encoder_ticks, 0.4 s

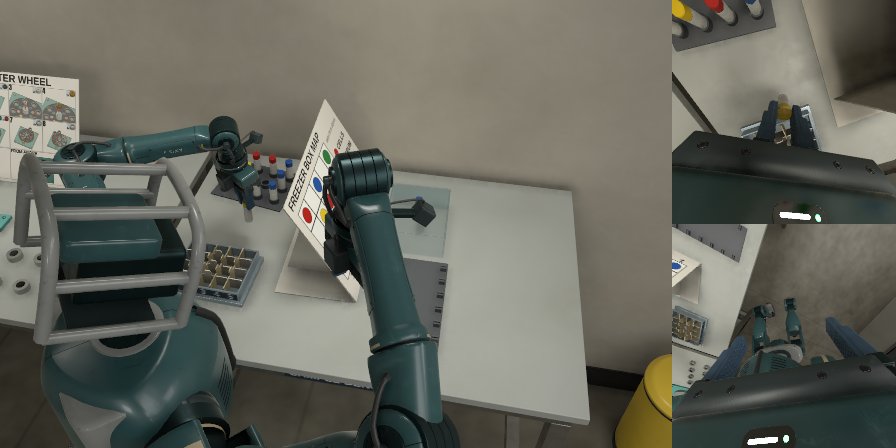R joints 135 33 -83 94 -46 115 -106, 328 -128 447, 0 0 -100, 0 -100 0, 110. L joints 82 94 -79 109 -93 86 30, 372 490 137, 14 5 -99, 25 -97 -1, 19. Torso joints 408. Base. Camera 37 -637 1122, 33 66 -68, 88 -47 -2
3580,2421,1107,3119,1519,3357,843,110,2982,3115,1152,3288,988,3029,2390,19,408,0,0,2048

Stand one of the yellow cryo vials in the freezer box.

3581,2420,1107,3118,1519,3358,843,110,2971,3173,1154,3530,994,3018,2479,13,407,0,0,2048
